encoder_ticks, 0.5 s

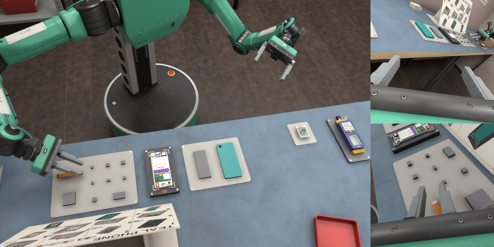R joints 109 95 -107 91 -44 59 -63, 546 -576 876, 59 59 -56, 71 -71 0, 23. L joints 32 23 0 108 -92 78 -15, 615 175 914, 36 -92 -19, -85 -40 34, 110. Torso joints 432. Base. Camera 1087 -582 1755, -45 35 -82, 60 80 2
3286,3134,836,3084,1545,2714,1335,23,2412,2304,2049,3279,1001,2941,1874,110,432,0,0,2048

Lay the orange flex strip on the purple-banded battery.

3262,3070,822,2902,1663,2947,1086,23,2412,2304,2050,3280,1001,2941,1874,110,432,0,0,2048
